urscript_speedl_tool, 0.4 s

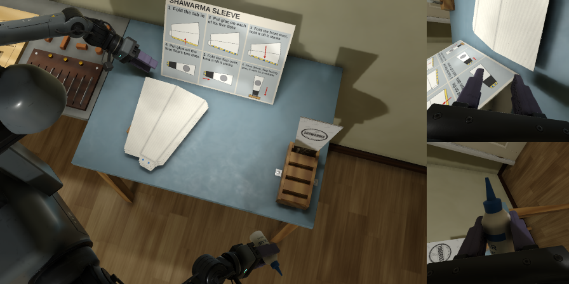R 154 1176 104, 80 54 25, -37 78 -50, 39. L -223 1229 741, 78 58 -23, -54 81 23, 46. Base. Camera 2091, 0 94 35, 100 0 0

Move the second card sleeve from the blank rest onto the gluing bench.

speedl(in_tool([0.000, 0.000, 0.000, 0.00, 0.00, 0.00]), a=5) # right
rq_move(252) # right
speedl(in_tool([0.000, 0.000, 0.000, 0.00, 0.00, 0.00]), a=5) # left
rq_move(129) # left
set_base([0.000, 0.000, 0.000])
